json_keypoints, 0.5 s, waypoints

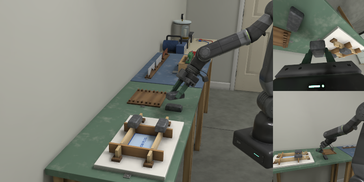R 496 -179 122, 63 0 -78, 0 100 0, 42. Base. Camera 1218 1062 673, -36 -86 -35, -92 39 1
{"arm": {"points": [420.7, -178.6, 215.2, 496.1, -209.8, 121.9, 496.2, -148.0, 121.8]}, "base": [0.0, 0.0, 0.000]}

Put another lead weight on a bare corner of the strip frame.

{"arm": {"points": [559.6, -61.9, 232.5, 638.3, -49.7, 139.1, 614.4, -3.9, 139.3]}}
